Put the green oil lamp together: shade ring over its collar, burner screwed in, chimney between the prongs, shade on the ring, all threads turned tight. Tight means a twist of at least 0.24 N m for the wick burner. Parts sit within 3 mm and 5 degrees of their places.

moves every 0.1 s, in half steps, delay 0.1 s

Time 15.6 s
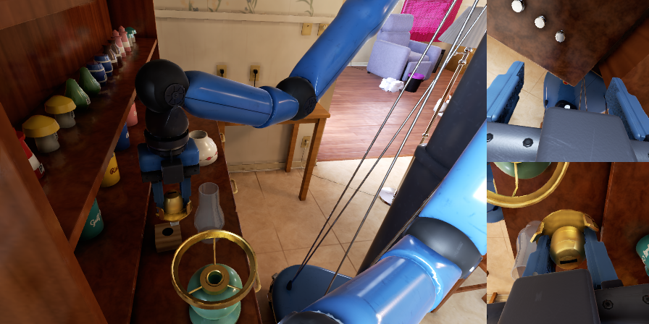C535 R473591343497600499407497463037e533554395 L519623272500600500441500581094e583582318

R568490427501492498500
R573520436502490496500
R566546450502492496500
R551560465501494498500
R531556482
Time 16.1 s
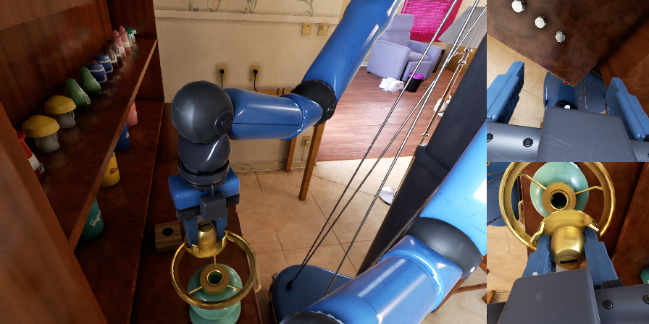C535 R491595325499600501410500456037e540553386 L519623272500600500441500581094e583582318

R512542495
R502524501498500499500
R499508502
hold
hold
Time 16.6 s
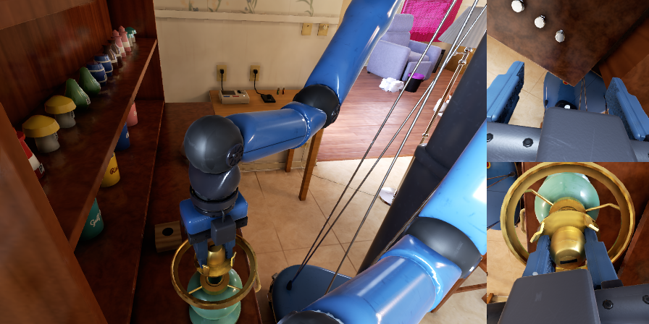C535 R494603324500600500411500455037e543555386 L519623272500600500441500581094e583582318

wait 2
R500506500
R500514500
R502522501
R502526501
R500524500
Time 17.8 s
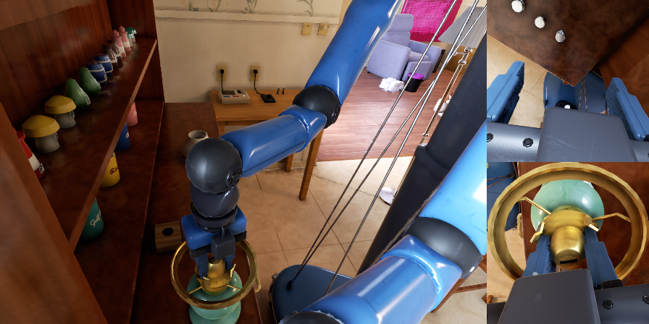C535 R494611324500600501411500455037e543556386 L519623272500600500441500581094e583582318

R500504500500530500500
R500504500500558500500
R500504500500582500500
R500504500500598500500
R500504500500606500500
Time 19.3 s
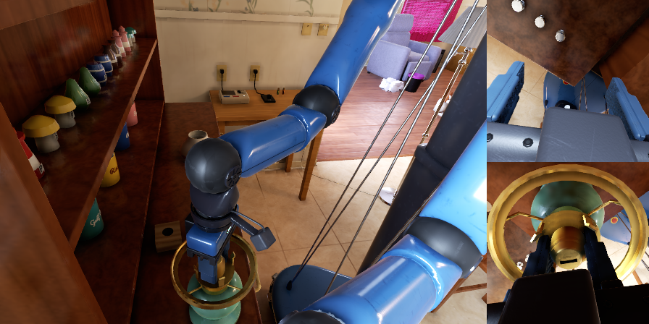C535 R494611324500600500545500589037e543556386 L519623272500600500441500581094e583582318

R500504500500604500500
R500504500500594500500
R500504500500580500500
R500502500500558500500
R500502500500540500540
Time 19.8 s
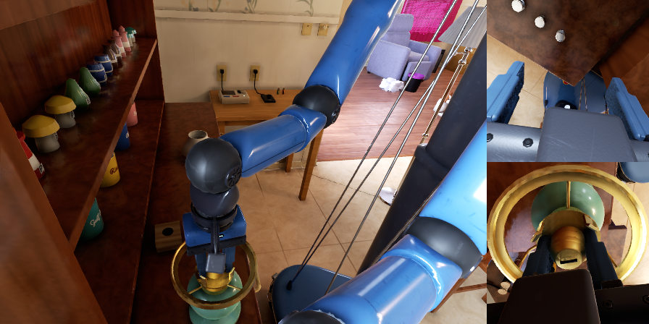C535 R494611324500600500597500524037e543556386 L519623272500600500441500581094e583582318

R500500500500522500540
R500500500500506500540
R500500500500500500540
R500500500500500500540
R500500500500500500536
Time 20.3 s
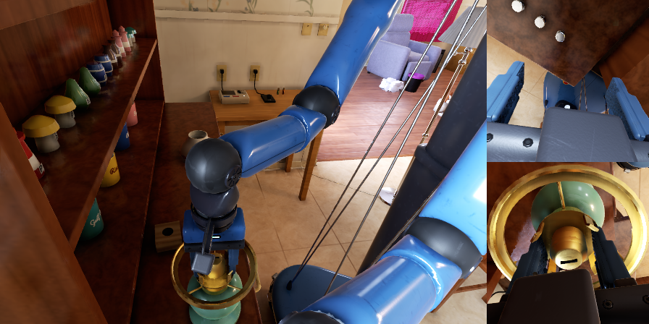C535 R494611324500600500599500512059e543556387 L519623272500600500441500581094e583582318

hold
hold
hold
R502496501500468500500
R501494503502434501500
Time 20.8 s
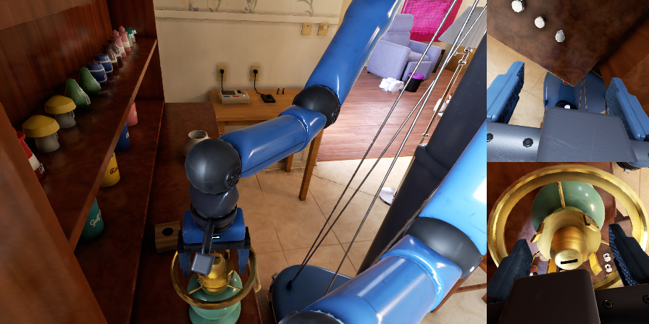C535 R494611324500600500599500515088e543556387 L519623272500600500441500581094e583582318

R499496502502408501500
R500498500500392500500
R500500500500386500500
R500500500500384500500
R500500500500384500500
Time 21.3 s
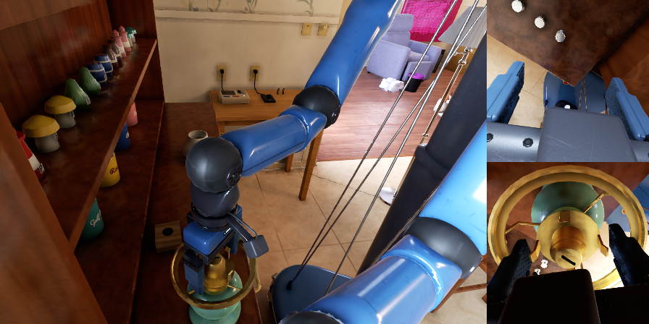C535 R494611324500600500545500589088e543556387 L519623272500600500441500581094e583582318

R502498501500386500500
R502500501500384500500
R500500500500384500500
R500500500500384500500
R500498500500384500500
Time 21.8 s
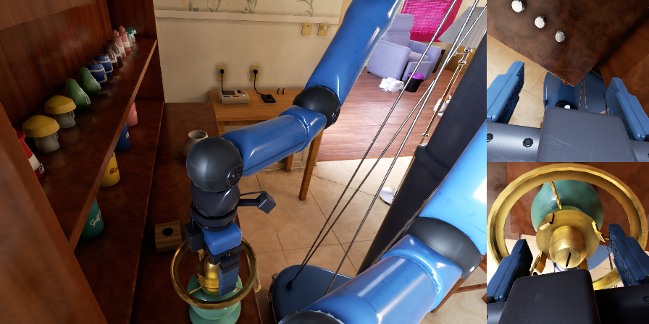C535 R494611324500600500441500580088e544556387 L519623272500600500441500581094e583582318

R500498500502384501500
R500500500502384501500
R502500501500384500500
R500498500500384500500
R500500500500384500500
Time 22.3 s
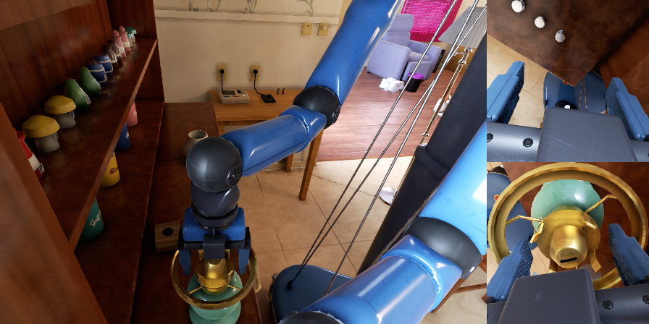C535 R494611324500600500402500483088e544556387 L519623272500600500441500581094e583582318

R500500500500386500500
R502500501500386500500
R500498500500386500500
R500498500500398500500
R500500500500416500500
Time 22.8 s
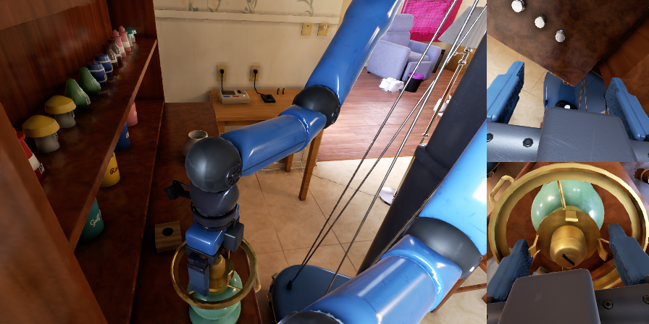C535 R494611324500600500469500405088e543556387 L519623272500600500441500581094e583582318

R502500501500440500500
R500500500500462500460
R500500500500480500460
R500498500500492500460
hold
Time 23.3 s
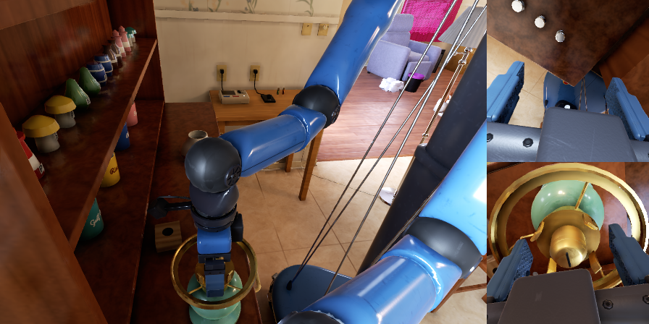C535 R494611324500600500511500401088e543556386 L519623272500600500441500581094e583582318

R502500501500500500460
R500500500500500500460
R500500500500500500471
hold
hold
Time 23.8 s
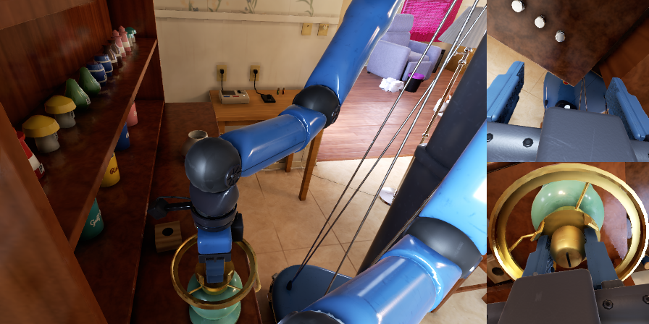C535 R494611324500600500511500401037e543556386 L519623272500600500441500581094e583582318

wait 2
R500502500499532502500
R500502500499566502500
R500504500500592500500
R500504500500608500500
R500504500500616500500
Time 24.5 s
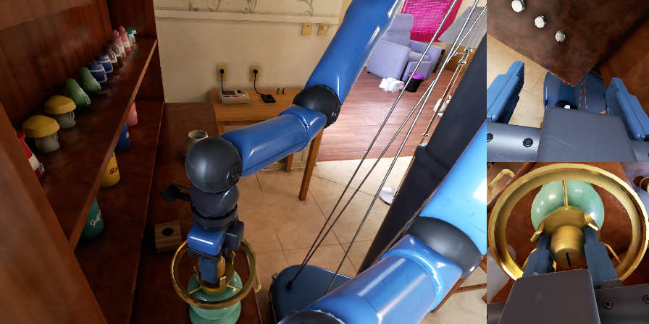C535 R494611324500600500459500409037e543556386 L519623272500600500441500581094e583582318

R500504500500616500500
R500504500500616500500
R500504500500616500500
R500504500500616500500
R500504500500616500500
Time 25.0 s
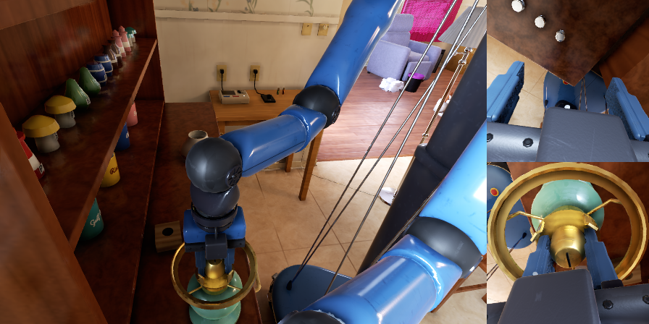C535 R494611324500600500400500496037e543556386 L519623272500600500441500581094e583582318

R500504500500618500500
R500504500500618500500
R500504500500616500500
R500504500500616500500
R500504500500618500500
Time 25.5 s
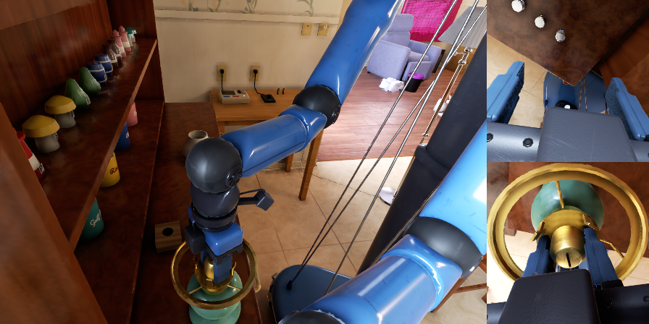C535 R494611324500600500451500587037e543556386 L519623272500600500441500581094e583582318

R500504500500618500500
R500502500500616500500
R500502500500616500500
R500502500500618500500
R500502500500614500500
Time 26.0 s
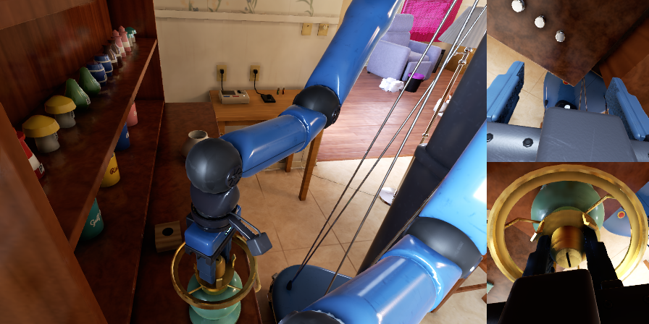C535 R494611324500600500557500582037e543556386 L519623272500600500441500581094e583582318

R500502500500600500500
R500502500500584500500
R500502500500564500500
R500500500500542500540
R500498500500520500540
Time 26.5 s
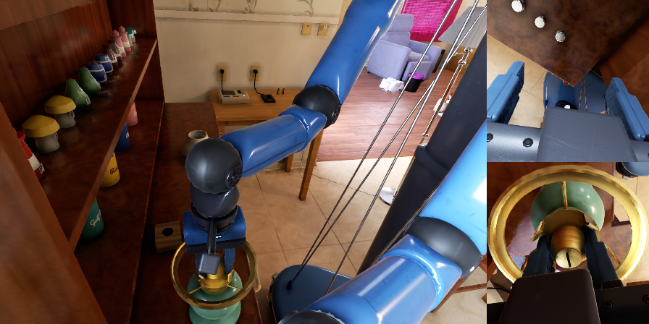C535 R494611324500600500599500517037e543556386 L519623272500600500441500581094e583582318

R500498500500506500540
R500498500500502500540
R502498501500500500529
hold
hold
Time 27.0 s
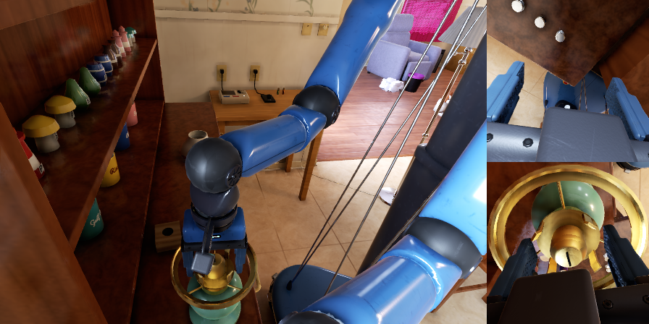C535 R494611324500600500599500511077e543556386 L519623272500600500441500581094e583582318

hold
hold
R499500502500468500500
R499500502500434500500
R500500500500408500500
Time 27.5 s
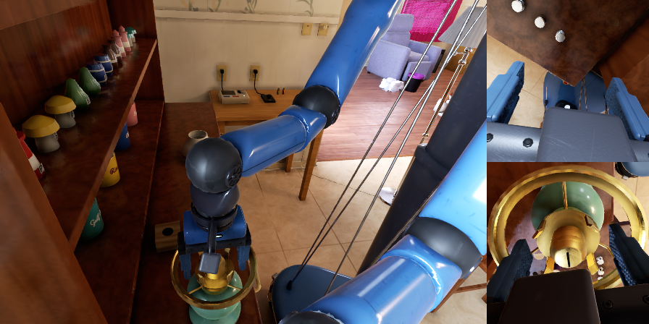C535 R494611324500600500596500528088e543556387 L519623272500600500441500581094e583582318

R500500500500392500500
R500498500500384500500
R500498500500384500500
R500500500500384500500
R502500501500384500500
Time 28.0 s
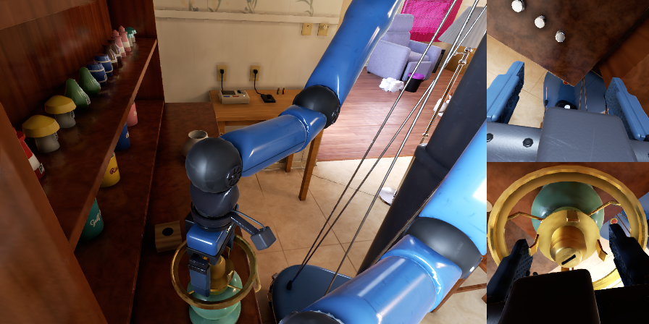C535 R494611324500600500525500597088e543556386 L519623272500600500441500581094e583582318

R502500501500384500500
R500500500500384500500
R500500500500384500500
R500498500500384500500
R500498500500384500500
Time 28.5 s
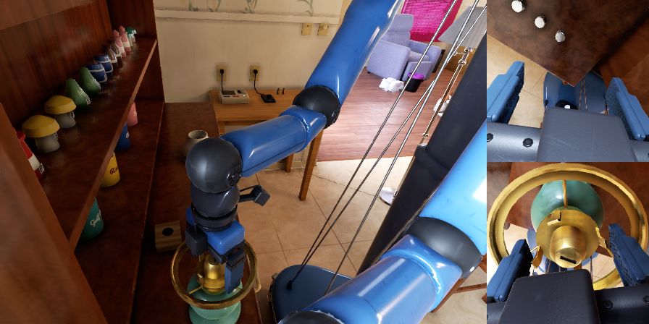C535 R494611324500600500424500565088e544556387 L519623272500600500441500581094e583582318

R500498500500384500500
R502500501500384500500
R502500501500384500500
R500500500502384501500
R500500500502384501500
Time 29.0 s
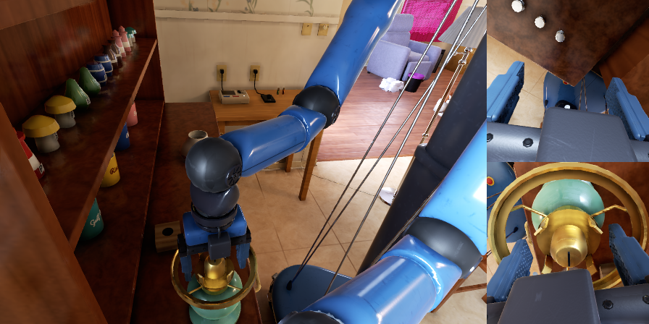C535 R494611324500600500408500461088e543556387 L519623272500600500441500581094e583582318

R500498500500384500500
R500498500500386500500
R500500500500398500500
R502500501500416500500
R500500500500440500500
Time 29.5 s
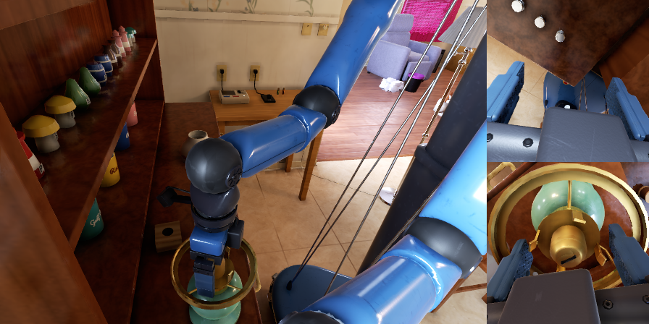C535 R494611324500600500487500401088e543556386 L519623272500600500441500581094e583582318

R500500500500462500460
R500498500500482500460
R500498500500494500460
R500500500500496500500
R502500501500498500460
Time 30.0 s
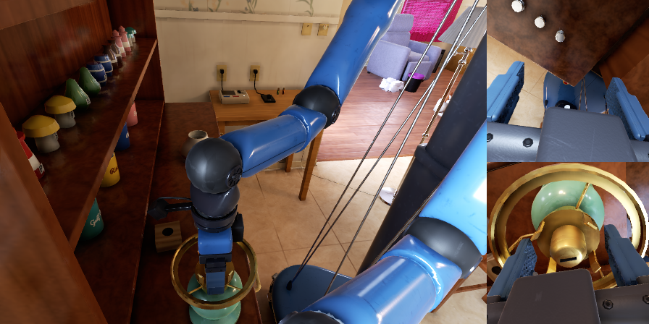C535 R494611324500600500512500401072e543556386 L519623272500600500441500581094e583582318

R502500501500500500461
hold
hold
hold
R500502500500514500500
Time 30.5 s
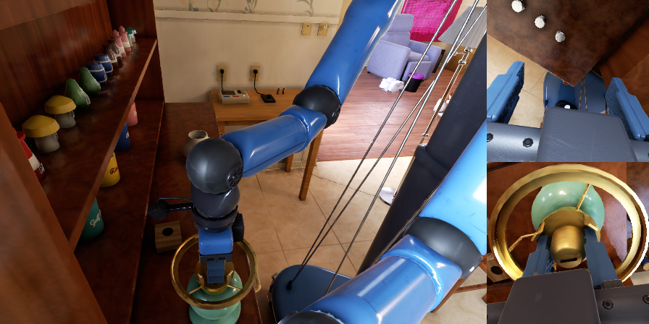C535 R494611324500600500513500401037e543556386 L519623272500600500441500581094e583582318

R500508500500542500500
R500514500500564500500
R499518502500576500500 L500500500
R499520502500584500500
R499522502500586500500
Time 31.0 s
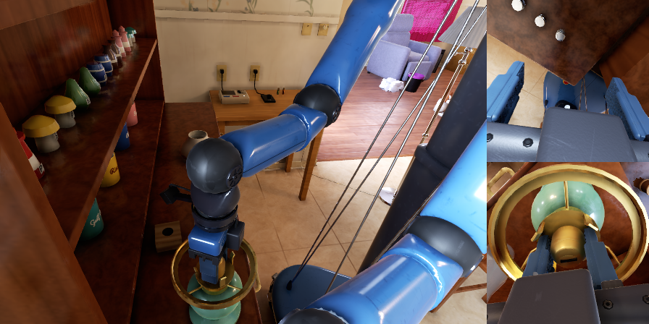C535 R494611324500600500463500407037e543555386 L520623272500600500441500581094e583582318

R499522502500584500500
R499522502500584500500
R499522502501586498500
R499524502501586498500
R499522502500584500500
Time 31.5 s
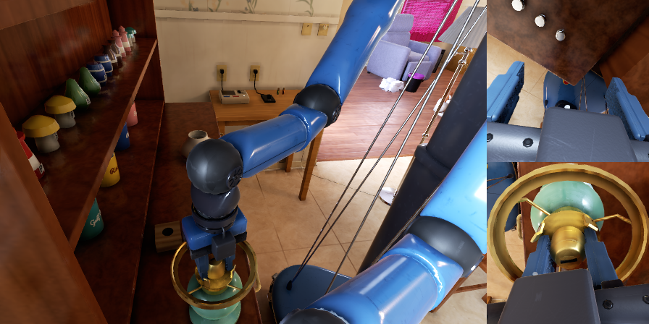C535 R494611324500600500408500462037e543555386 L520623272500600500441500581094e583582318

R501522503500584500500
R501522503501584498500
R501522503501586498500
R501522503501586498500
R501522503501584498500
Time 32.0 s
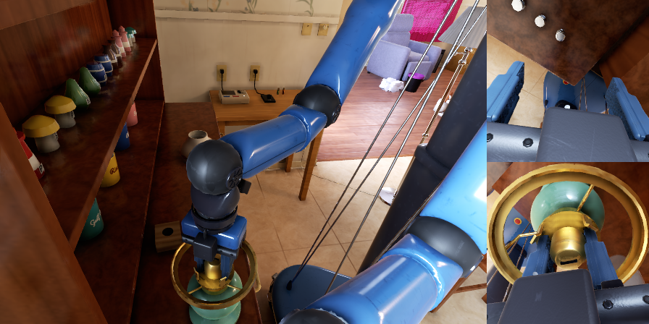C535 R494612324500600499408500539037e543556386 L520623272500600500441500581094e583582318

R501522503501584498500
R501522503501586498500
R501522503501586498500
R502522501501584498500
R502522501501584498500
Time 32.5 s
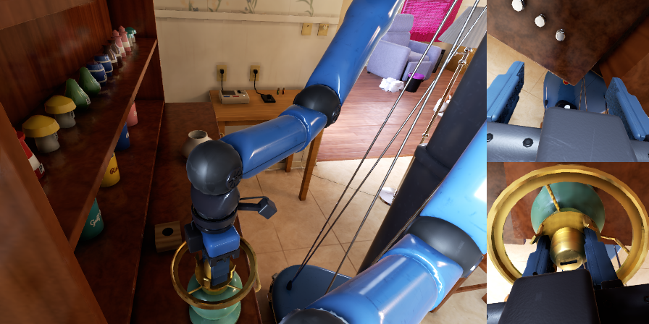C535 R494612324499600499464500593037e543556386 L520623272500600500441500581094e583582318

R502522501501584498500
R502522501501584498500
R502522501500584500500
R502522501500576500500
R502522501501566498500
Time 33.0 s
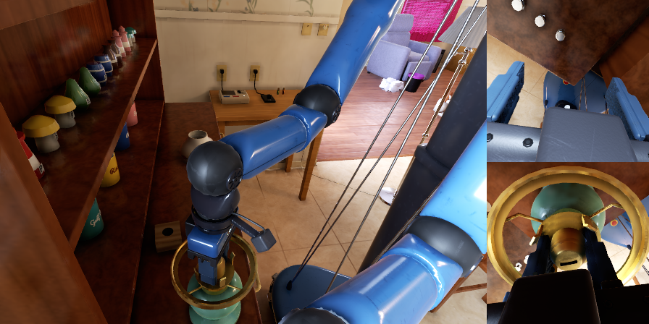C535 R494612324499600500541500591037e543556386 L520623272500600500441500581094e583582318

R502522501500562500500
R502524501500562500500
R502524501500556500500
R502524501500548500500
R500524500500540500500
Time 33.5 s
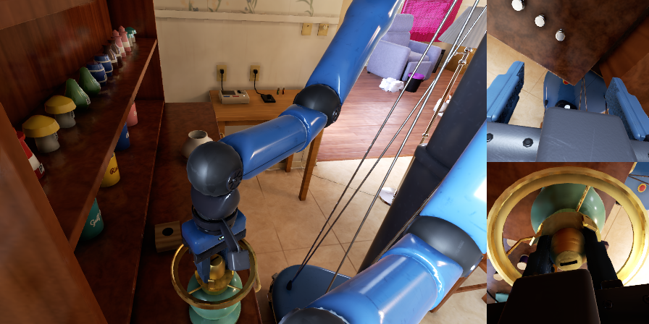C535 R494612324499600500582500557037e543555386 L520623272500600500441500581094e583582318

R500524500500534500500
R500522500500522500500
R500522500500514500500
R500524500500510500500
R500524500500508500500
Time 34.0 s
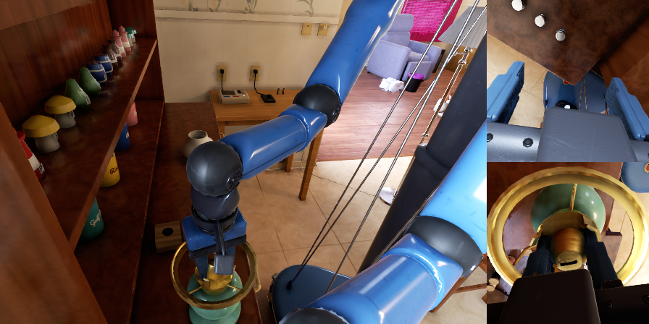C535 R494612324500600500592500539037e543555386 L520623272500600500441500581094e583582318

R500524500500508500500
R500524500500508500500
hold
hold
R498502499500500500500
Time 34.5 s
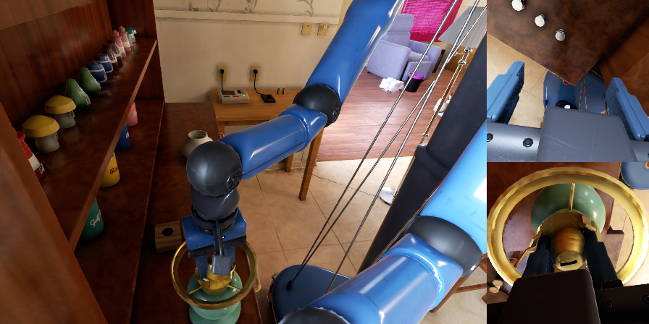C535 R494612324500600500593500536037e543555386 L520623272500600500441500581094e583582318

R500500500500500500540
R500498500500500500540
R500496500500500500540
R500496500500500500540
R502498501500500500530
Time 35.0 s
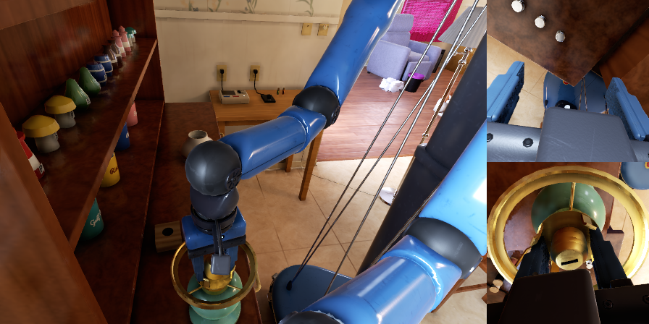C535 R494612324500600500593500536055e543556387 L519623272500600500441500581094e583582318

hold
hold
hold
hold
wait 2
R500478500
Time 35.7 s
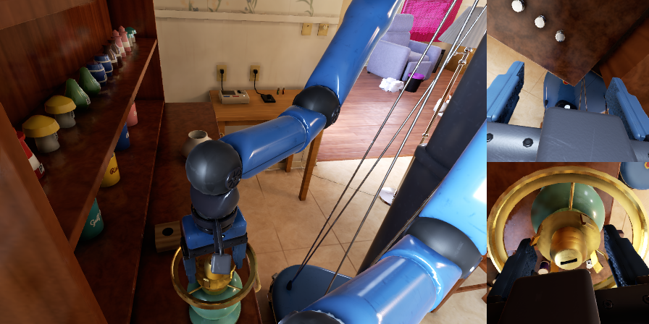C535 R494612324500600500593500536078e543556387 L519623272500600500441500581094e583582318

R500454500
R499438506499494502500
R501436516498484504500
R499446538495464509500
R499462560493442514500
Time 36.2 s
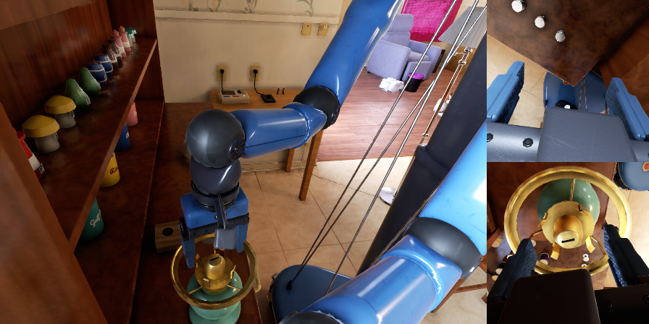C535 R494600325498600499591502542078e544557387 L519623272500600500441500581094e583582318

R497476577495426520500
R496486583497422523500
R498492584500420527500
R499494585502420528500
R498496584505420530500
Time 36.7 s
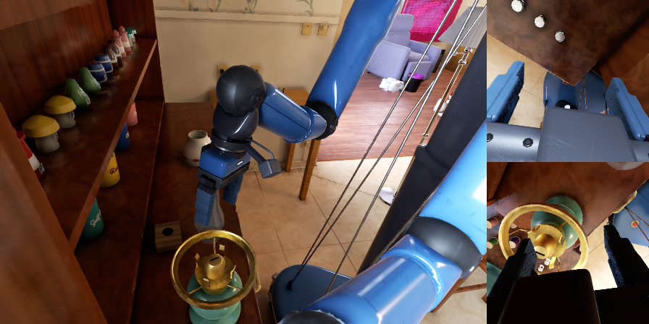C535 R493593345483598488544519588078e552572404 L519623272500600500441500581094e583582318

R498498584509422531500
R498502584512422533500
R495506580513424536500
R490514569512434533500
R487522552513448527500
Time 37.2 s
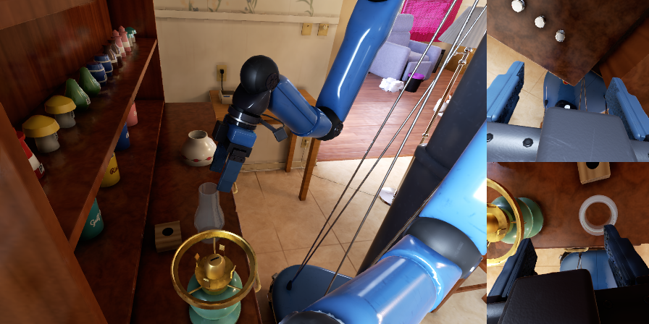C535 R492592368467591476467513593078e565582423 L519623272500600500441500581094e583582318

R486530527509468518500
R485532508504484509500
R489522499503494504500
hold
hold
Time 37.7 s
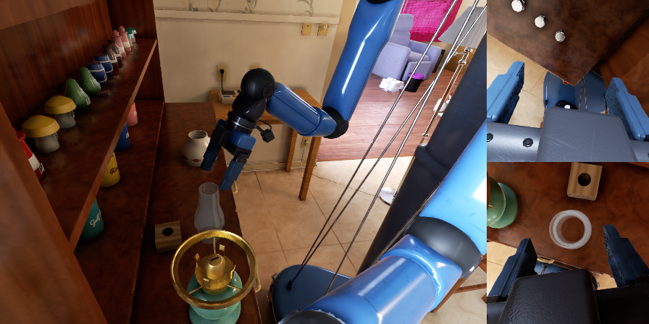C535 R489599375461588472441500581078e571584430 L519623272500600500441500581094e583582318

hold
hold
hold
R494516495
R486532488
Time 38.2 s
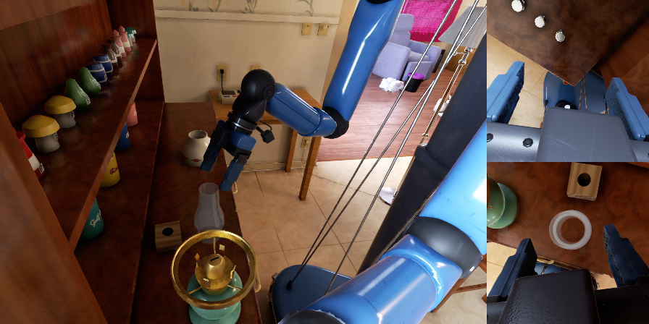C535 R489599375461588472441500581078e571584430 L519623272500600500441500581094e583582318

R480544486
R479550485
R483540489
R488524492
R496512495
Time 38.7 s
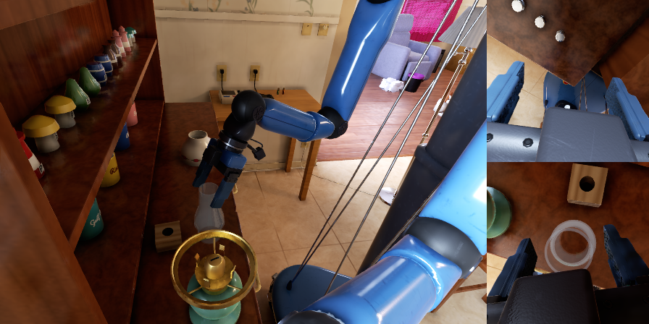C535 R484610371461588472441500581078e570584429 L519623272500600500441500581094e583582318

hold
hold
R500498500500500500465
hold
hold
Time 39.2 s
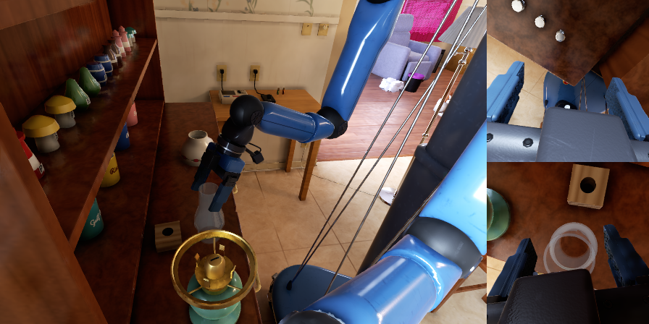C535 R483612371461588472441500581078e570584429 L519623272500600500441500581094e583582318

hold
hold
hold
hold
R500500500500500500491
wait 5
R500480500
